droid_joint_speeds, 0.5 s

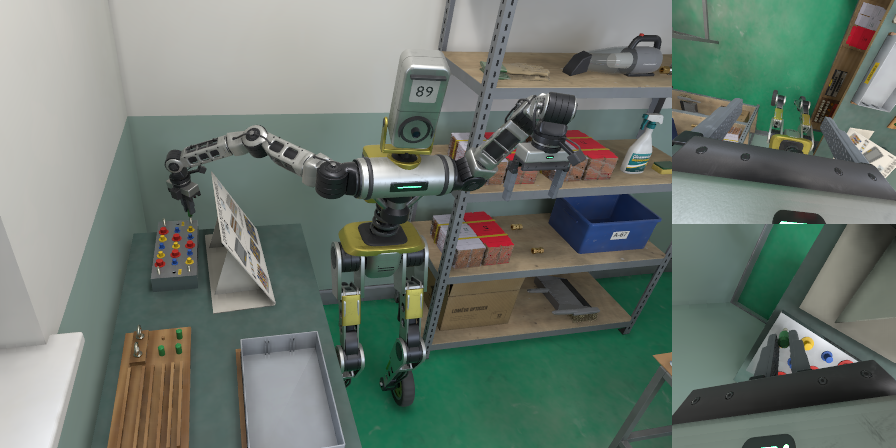R joints 81 142 -120 49 112 -75 127, -264 -658 115, -12 12 -98, 71 71 0, 15. L joints 152 13 -134 55 -30 110 -152, 437 161 546, 0 0 -100, 0 -100 0, 110. Torso joints 434. Base. Camera 1326 -537 1109, -80 21 -56, 21 97 7

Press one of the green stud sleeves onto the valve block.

[0.26, -0.07, -0.16, -0.18, -0.08, 0.08, -0.04, 1.00, 0.01, -0.01, 0.00, 0.00, 0.00, 0.00, 0.01, 0.00, 0.000, 0.000, 0.000, 0.000]
